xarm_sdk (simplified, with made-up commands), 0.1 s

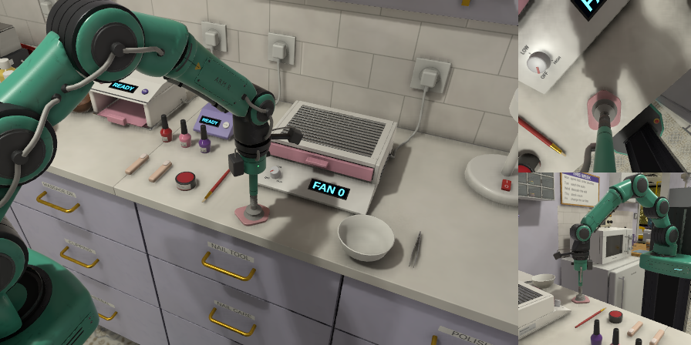R 502 -172 6, 0 0 -100, -66 -75 0, 0. Camera -121 -480 672, 71 33 -62, 43 -91 0
arm.set_servo_cartesian([502.3, -172.0, 5.8, -180.0, -0.1, -41.1])
arm.set_gripper_position(0)

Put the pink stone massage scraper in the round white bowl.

arm.set_servo_cartesian([502.9, -171.7, 19.2, -180.0, -0.1, -41.6])
